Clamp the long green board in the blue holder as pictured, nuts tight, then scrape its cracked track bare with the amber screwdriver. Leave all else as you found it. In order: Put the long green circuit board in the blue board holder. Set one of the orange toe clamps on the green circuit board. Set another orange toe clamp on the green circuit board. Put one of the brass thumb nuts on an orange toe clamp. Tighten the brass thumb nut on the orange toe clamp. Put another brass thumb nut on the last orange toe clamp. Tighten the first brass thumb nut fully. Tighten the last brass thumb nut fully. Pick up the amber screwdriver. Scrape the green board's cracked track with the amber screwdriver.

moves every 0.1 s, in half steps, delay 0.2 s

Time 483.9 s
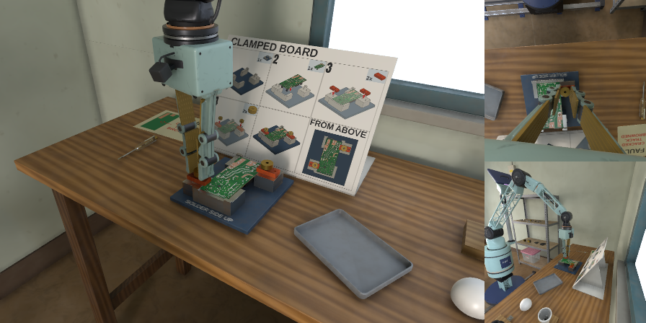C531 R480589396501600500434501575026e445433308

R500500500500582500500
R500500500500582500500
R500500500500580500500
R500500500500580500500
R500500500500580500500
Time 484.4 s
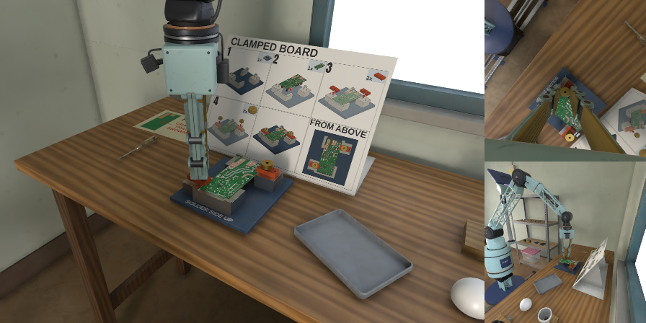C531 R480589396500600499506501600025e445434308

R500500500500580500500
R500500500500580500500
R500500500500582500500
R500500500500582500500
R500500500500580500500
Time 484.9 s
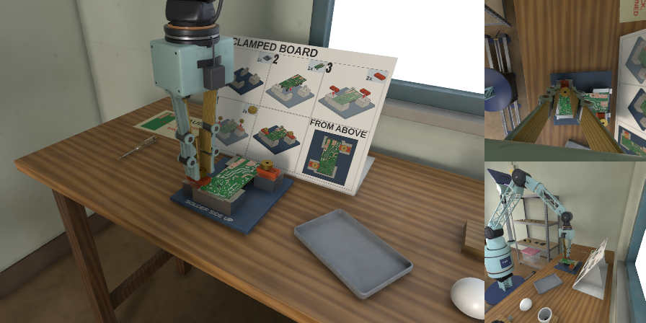C531 R480589396500600499574500567025e445434308

R500500500500578500500
R500500500500580500500
R500500500500582500500
R500500500500580500500
R500500500500580500500
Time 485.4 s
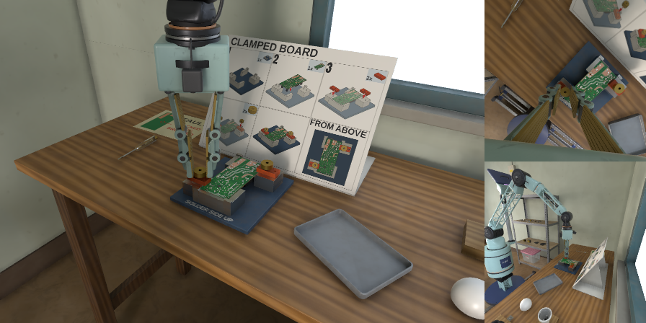C531 R480589396500600500600500497025e446434308

R500500500500580500500
R500500500500580500500
R500500500500580500500
R500500500500580500500
R500500500500582500500
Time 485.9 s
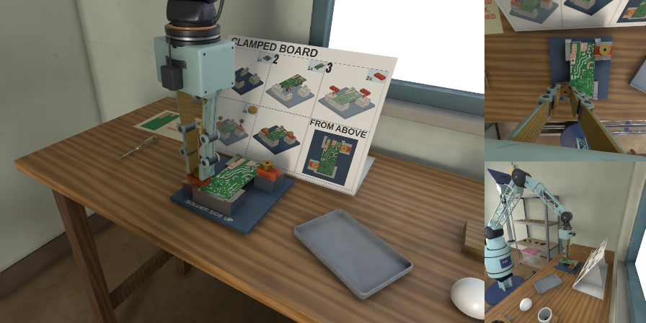C531 R480589396499600500569500428025e446434308

R500500500500580500500
R500500500500580500500
R500500500500580500500
R498500501500580500500
R498500501500580500500
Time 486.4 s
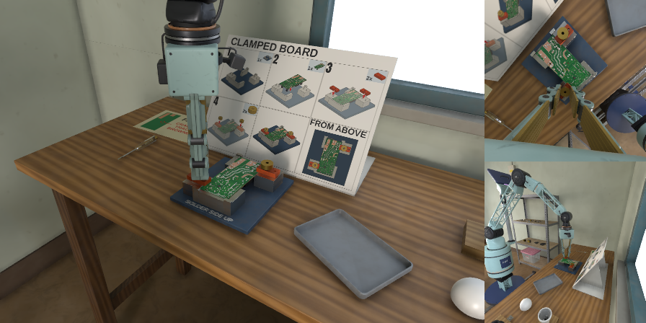C531 R480589396500600501499501400025e446433307

R500500500500580500500
R500500500500580500500
R500500500500580500500
R500500500500582500500
R500500500501582502510
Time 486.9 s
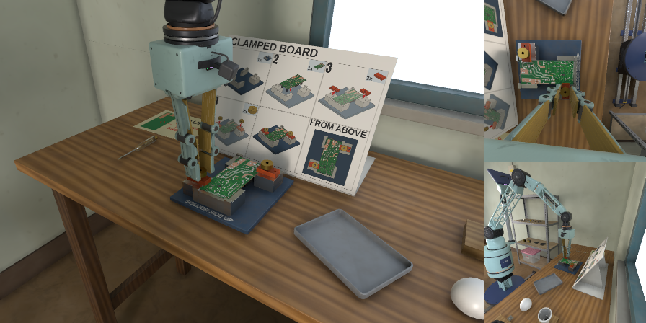C531 R480589396501600500430501429025e445433307

R500500500501580502508
R500500500500580500500
R500500500500576500500
R500500500500550500500
R500500500
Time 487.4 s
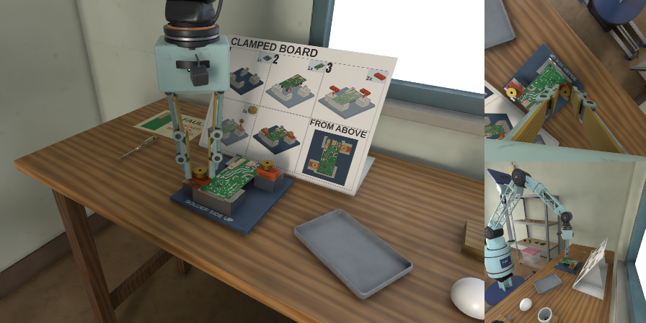C531 R480589396500600500400500498034e445433308

hold
hold
hold
hold
R500500500500466500500
R500500500500432500500
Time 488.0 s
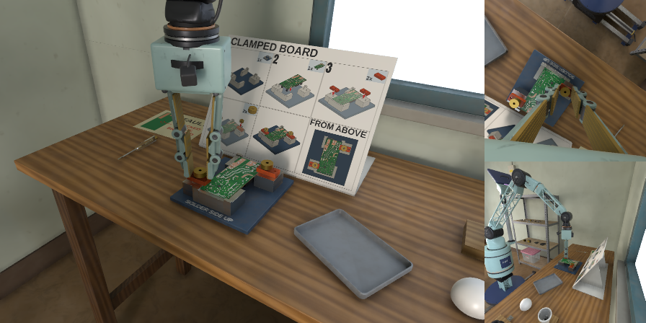C531 R480589396500600500401500512034e445433308

R500500500500420500500
R500500500500418500500
R500500500500420500500
R500500500500420500500
R500500500500420500500
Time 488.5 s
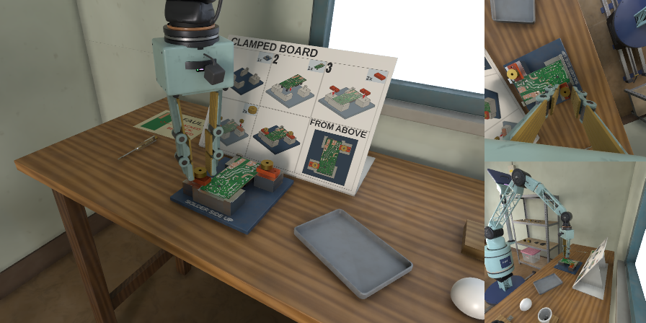C531 R480589396500600500413500450034e445433308

R500500500500420500500
R500500500500420500500
R500500500500420500500
R500500500500420500500
R500500500500420500500
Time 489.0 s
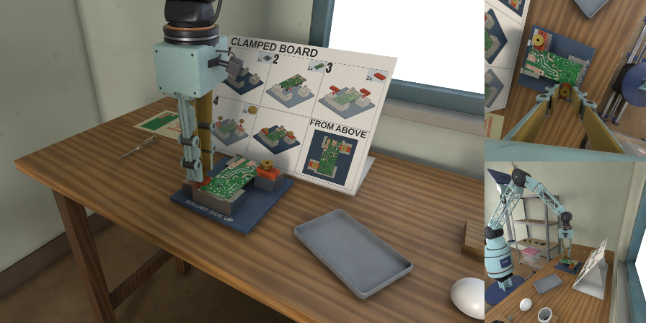C531 R480589396500600500472500404034e445433307

R500500500500420500500
R500500500500420500500
R500500500500420500500
R500500500500420500500
R500500500500420500500
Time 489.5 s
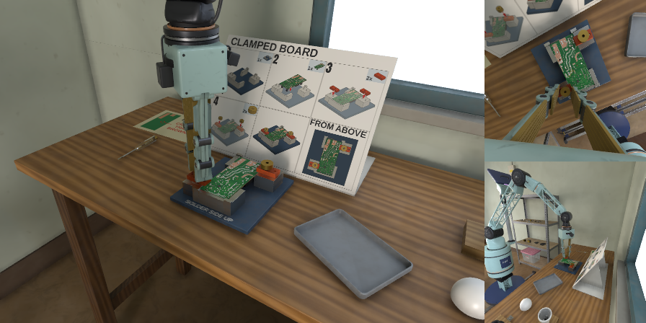C531 R480589396500600500547500412034e445433307

R500500500500420500500
R500500500500418500500
R500500500500420500500
R500500500500420500500
R500500500500420500500
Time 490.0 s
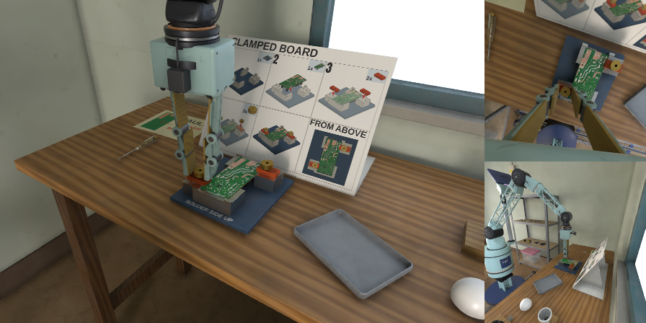C531 R479589396500600500595501470034e446433307

R500500500500420500500
R500500500500420500500
R500500500500420500500
R500500500500420500500
R500500500500420500500
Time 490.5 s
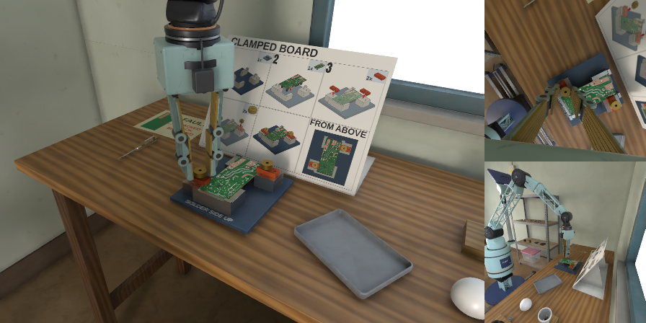C531 R479589396499600500590501545034e446434308

R500500500499420498500
R500500500499418498500
R500500500500418500500
R502500499500420500500
R500500500500422500500
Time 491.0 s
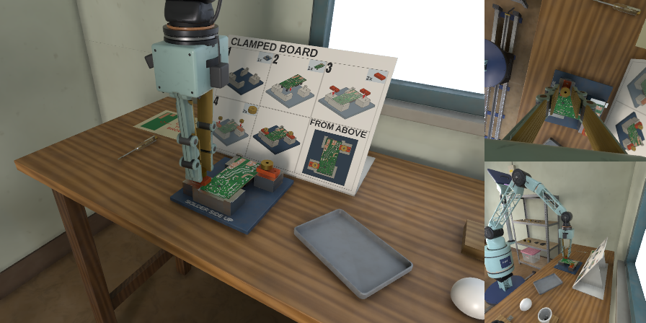C531 R479589396500600500532500595034e445434308

R500500500500420500500
R500500500500420500500
R500500500500420500500
R500500500500420500500
R500500500500420500500
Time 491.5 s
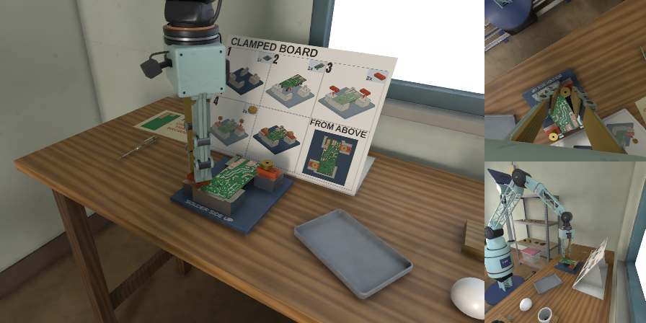C531 R480589396500600500458500591034e445434308

R500500500500446500489
R500500500500508500500
R500500500500560500500
R500500500500580500500
R500500500500582500500
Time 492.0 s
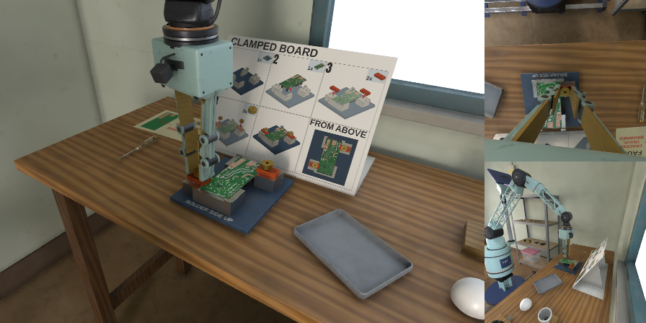C531 R479589396501600500431501572026e445433308

R500500500500582500500
R500500500500582500500
R500500500500580500500
R500500500500580500500
R500500500500580500500
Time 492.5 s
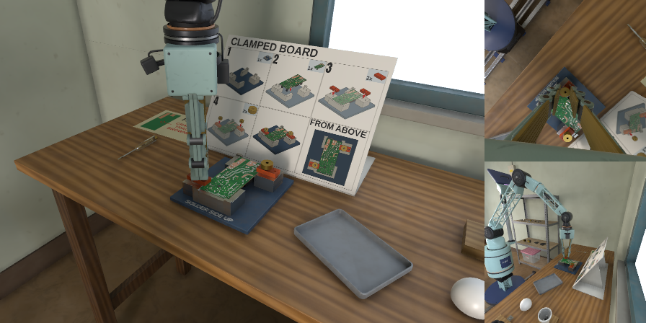C531 R479589396500600499502501600025e445434308

R500500500500580500500
R500500500500580500500
R500500500500580500500
R500500500500582500500
R500500500500580500500
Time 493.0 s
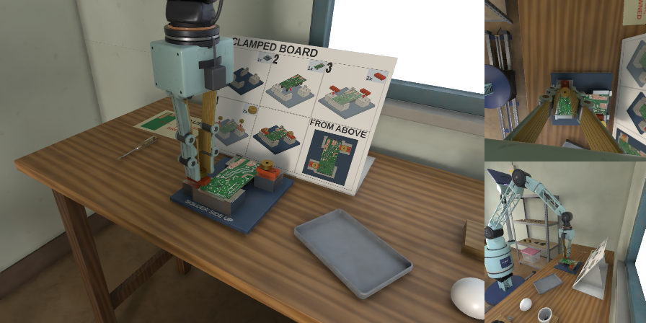C531 R480589396500600499571501571025e446434308

R499500498500580500500
R499500498500580500500
R499500498500580500500
R500500500500580500500
R500500500500580500500
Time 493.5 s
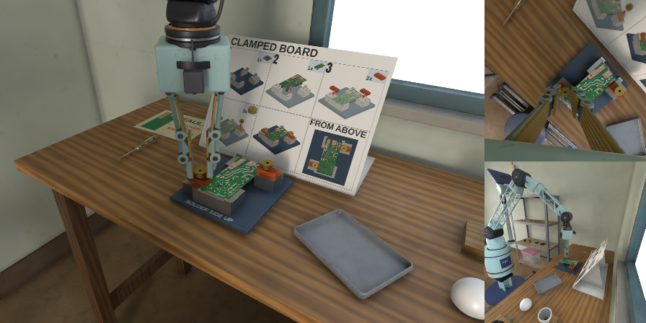C531 R480589396500600500600500501025e446434308

R500500500500580500500
R500500500500580500500
R500500500500580500500
R500500500500580500500
R500500500500582500500
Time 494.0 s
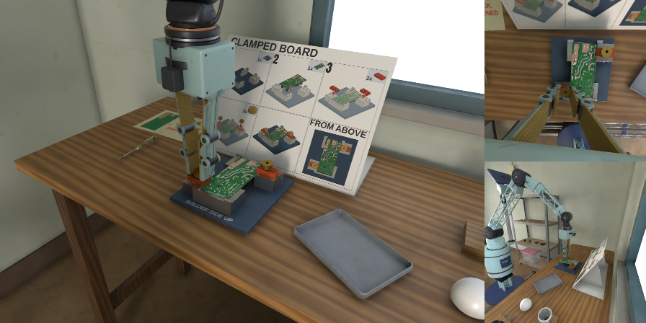C531 R480589396500600500573500431025e446434307

R500500500500580500500
R500500500500580500500
R500500500500580500500
R498500501500580500500
R498500501501580502500
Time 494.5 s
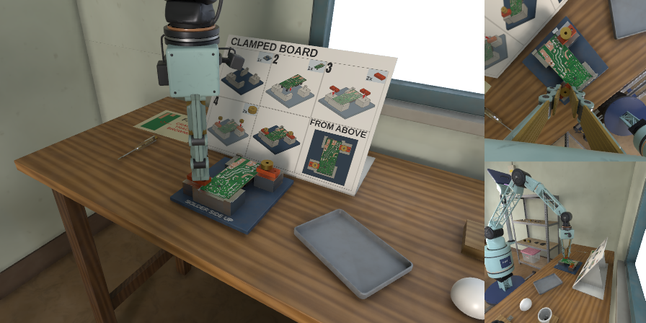C531 R480589396500600500504500400025e445433307

R500500500501580502500
R500500500500580500500
R500500500500580500500
R500500500500582500500
R500500500501582502500
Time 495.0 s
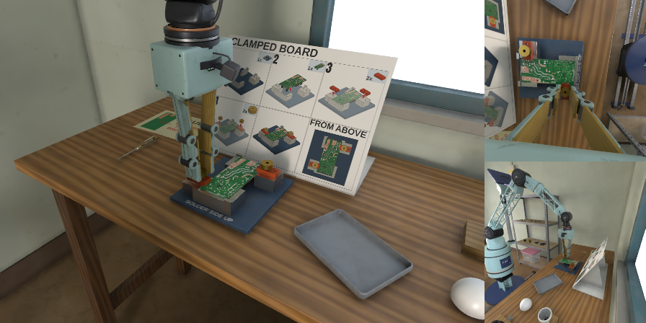C531 R480589396501600500433500426025e445433308

R500500500500580500500
R500500500500580500500
R500500500500580500510
R500500500500538500508
R500500500500470500500
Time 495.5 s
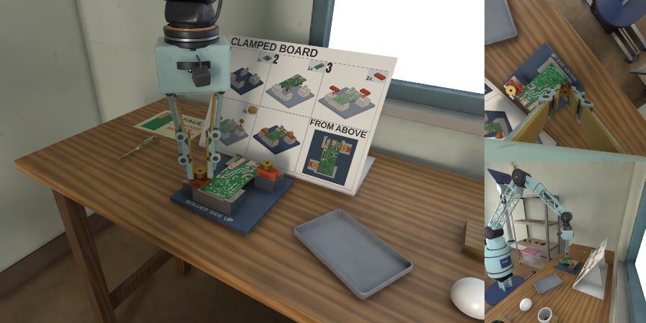C531 R480589396500600500400500494025e445434308

R500500500500428500500
R500500500500418500500
R500500500500418500500
R500500500500420500500
R500500500500420500500
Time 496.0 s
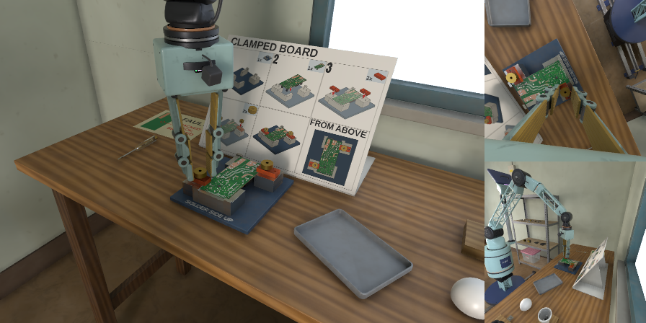C531 R480589396500600500410500456034e445434308

R500500500500420500500
R500500500500420500500
R500500500501420502500
R500500500501420502500
R500500500500420500500
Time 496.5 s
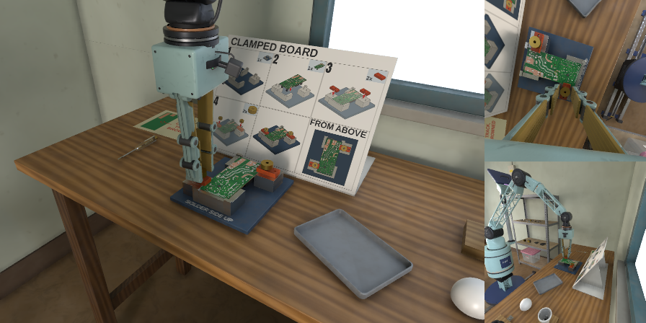C531 R480589396500600500466500406034e445433308

R500500500500420500500
R500500500500420500500
R500500500500420500500
R500500500500420500500
R501500502500420500500
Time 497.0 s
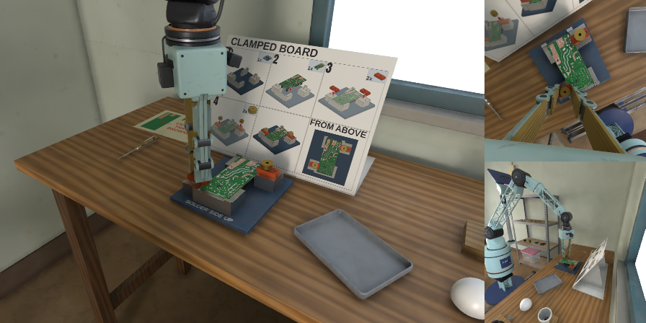C531 R480589396500600500541500409034e446434307

R500500500500420500500
R500500500500418500500
R500500500500418500500
R500500500500420500500
R500500500500422500500
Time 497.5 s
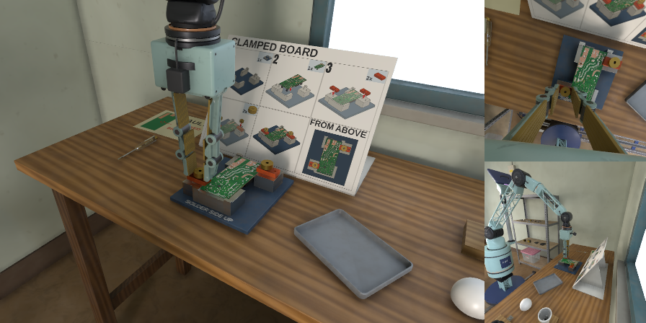C531 R480589396499600500593501464034e446434308

R500500500500420500500
R500500500500420500500
R500500500500420500500
R500500500500420500500
R500500500500420500500
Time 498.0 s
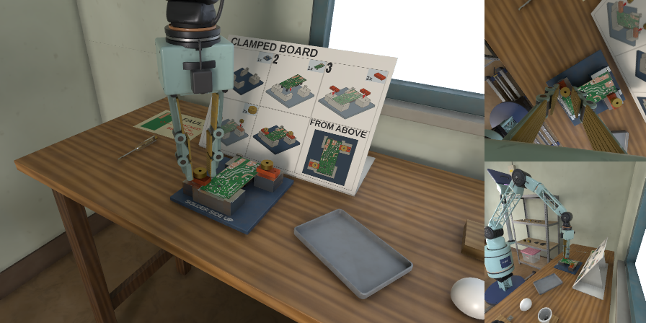C531 R480589396500600500592501539034e446434308

R500500500500418500500
R500500500500420500500
R500500500500420500500
R500500500500420500500
R500500500500420500500
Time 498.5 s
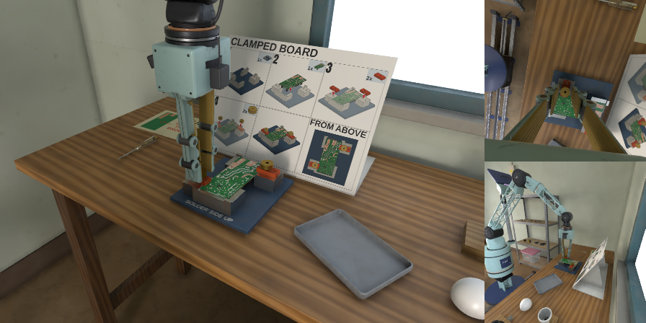C531 R480589396500600499539501592034e446434308

R500500500500420500500
R500500500500420500500
R500500500500420500479
R500500500500420500500
R500500500500420500500
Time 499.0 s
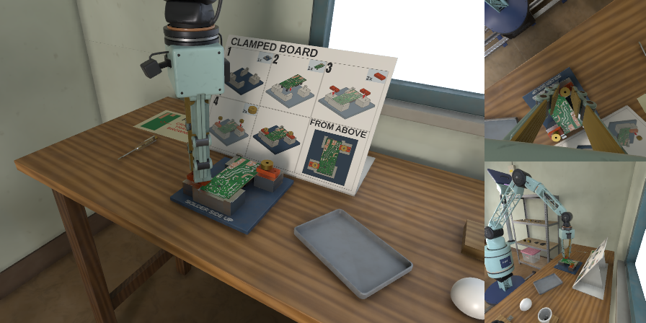C531 R480589396500600499463501593034e445434308

R500500500500424500500
R500500500500450500500
hold
hold
hold
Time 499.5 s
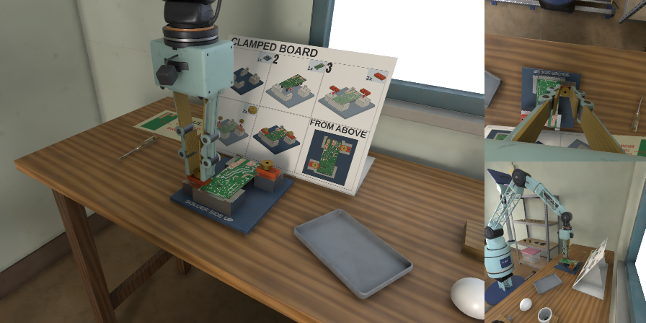C531 R480589396501600500417501555025e445434308

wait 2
R500500500500534500500
R500500500500568500500
R500500500500580500500
R500500500500580500500
R500500500500580500500
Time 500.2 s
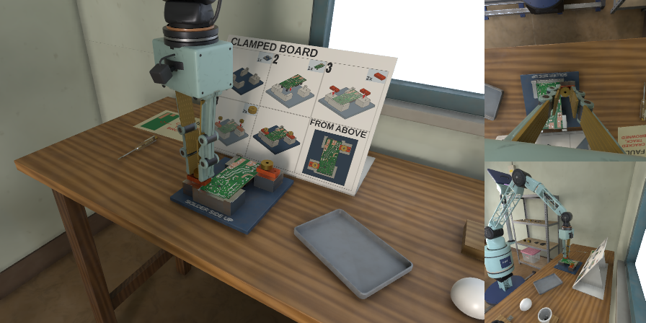C531 R480589396501600500434501575025e445434308

R500500500500580500500
R500500500500580500500
R500500500500580500500
R500500500500580500500
R500500500500580500500
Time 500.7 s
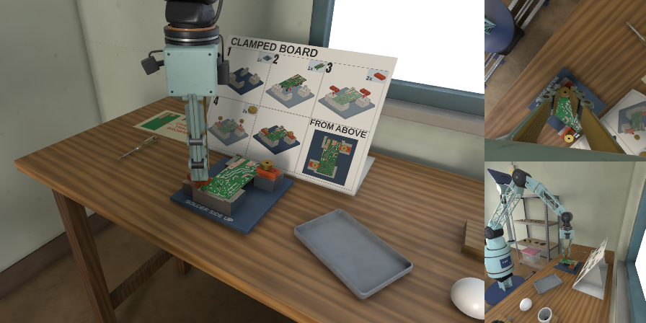C531 R480589396500600499505501600025e445434308

R500500500500580500500
R500500500500580500500
R500500500500580500500
R500500500500580500500
R500500500500568500500
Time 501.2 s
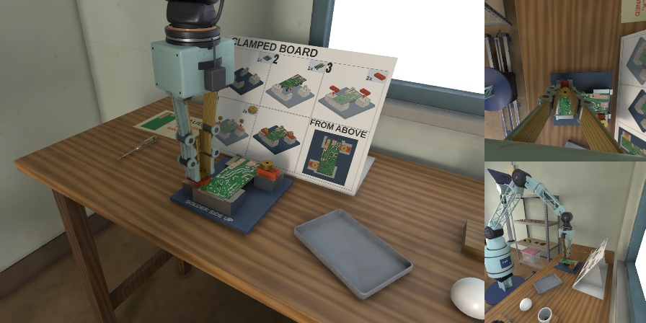C531 R480589396500600499573501568025e446434308

R500500500500546500500
R500500500500532500500
R500500500500528500500
R500500500500526500500
R500500500500526500500
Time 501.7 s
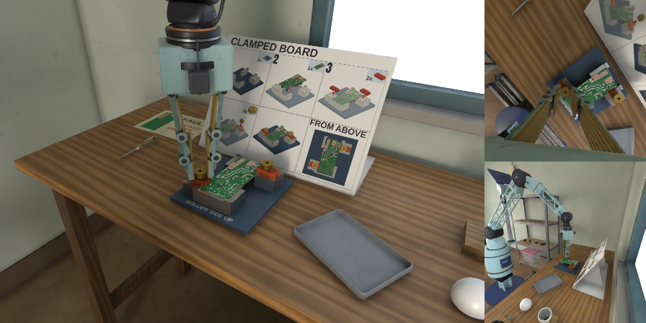C531 R480589396499600500598501520025e446434308

R500500500500526500500
R500500500500526500500
R500500500500528500500
R500500500500546500500
R500500500500566500500
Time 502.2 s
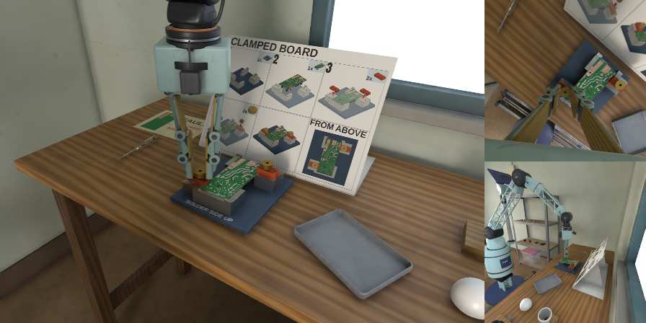C531 R480589396499600500600501495025e446434308

R500500500500578500500
R500500500500580500500
R500500500500580500500
R500500500500580500500
R500500500500582500500
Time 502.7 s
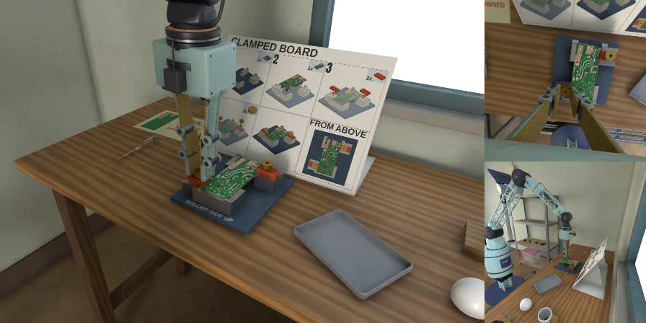C531 R480589396499600501579501438025e446434308

R500500500500582500500
R500500500500576500500
R500500500500476500500
hold
hold
